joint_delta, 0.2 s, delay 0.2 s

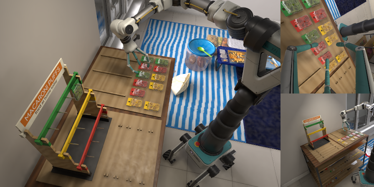R joints 50 88 -63 98 109 -92 -66, 324 -528 165, -32 33 -89, 31 92 24, 75, tips 0 -44 199, 38 22 200, -38 22 200. Torso joints 442. Base. Camera 844 189 1020, -37 -50 -79, -83 55 4

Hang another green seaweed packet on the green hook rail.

R427479450376533525361501t500500500i500500500m500500500 B500500500
